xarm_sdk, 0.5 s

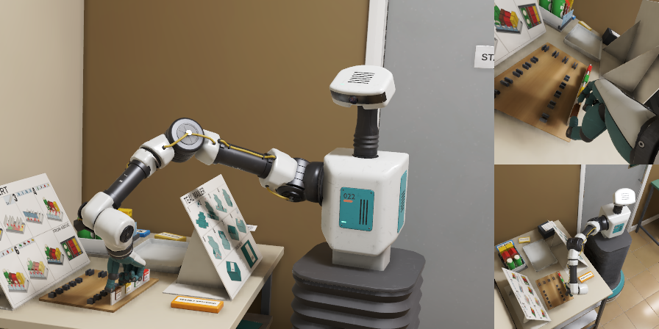R 361 -540 900, 1 -18 -98, -100 -8 0, 20, tips 17 23 106, 17 71 107, 6 43 75, -10 40 66, -22 39 59. Base. Camera 1773 337 1470, -92 -35 -14, -36 93 5
arm.set_servo_cartesian([361.0, -539.6, 900.0, 179.8, -10.2, -85.4])
arm.set_gripper_position(174)
arm.move_thumb(17.1, 22.6, 106.3)
arm.move_index(16.8, 71.1, 107.5)
arm.move_middle(6.1, 43.4, 74.8)
arm.move_ring(-10.0, 40.0, 65.8)
arm.move_little(-21.6, 38.7, 59.2)
base.move(0.0, 0.0, 0.0)

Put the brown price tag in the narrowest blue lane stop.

arm.set_servo_cartesian([361.2, -539.4, 897.8, 179.9, -10.1, -85.4])
arm.set_gripper_position(130)
arm.move_thumb(17.1, 27.6, 106.3)
arm.move_index(16.8, 66.1, 107.5)
arm.move_middle(6.1, 43.5, 75.1)
arm.move_ring(-10.0, 40.1, 65.6)
arm.move_little(-21.4, 38.6, 59.7)
base.move(0.1, 0.2, 0.0)
